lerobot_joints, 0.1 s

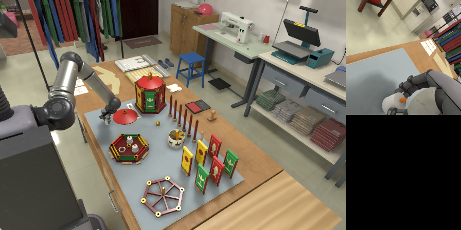R joints 113 20 -43 112 -64 62 27, 354 -396 41, 0 0 -100, 98 18 0, 20, tips 12 22 104, 20 54 105, 5 55 105, -8 34 55. Torso joints 831. Base. Camera -695 -153 931, 64 -44 -63, -53 -85 5
{"j1.pos": 113.3, "j2.pos": 20.4, "j3.pos": -42.8, "j4.pos": 112.4, "j5.pos": -63.7, "j6.pos": 61.7, "j7.pos": 27.2, "grip.pos": 25, "thumb_x.pos": 12.4, "thumb_y.pos": 21.6, "thumb_z.pos": 104.5, "index_x.pos": 20.4, "index_y.pos": 54.1, "index_z.pos": 105.3, "middle_x.pos": 5.1, "middle_y.pos": 54.8, "middle_z.pos": 105.0, "ring_x.pos": -8.2, "ring_y.pos": 34.1, "ring_z.pos": 54.7, "t1.pos": 830.6, "forward.pos": 0.0, "left.pos": 0.0, "turn_left.pos": 0.0}

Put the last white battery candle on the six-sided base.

{"j1.pos": 113.2, "j2.pos": 20.4, "j3.pos": -42.8, "j4.pos": 112.4, "j5.pos": -63.8, "j6.pos": 61.7, "j7.pos": 27.3, "grip.pos": 6, "thumb_x.pos": 13.5, "thumb_y.pos": 36.8, "thumb_z.pos": 101.0, "index_x.pos": 18.8, "index_y.pos": 46.8, "index_z.pos": 103.5, "middle_x.pos": 5.0, "middle_y.pos": 50.3, "middle_z.pos": 103.6, "ring_x.pos": -8.2, "ring_y.pos": 34.1, "ring_z.pos": 52.1, "t1.pos": 830.6, "forward.pos": 0.0, "left.pos": 0.0, "turn_left.pos": 0.0}
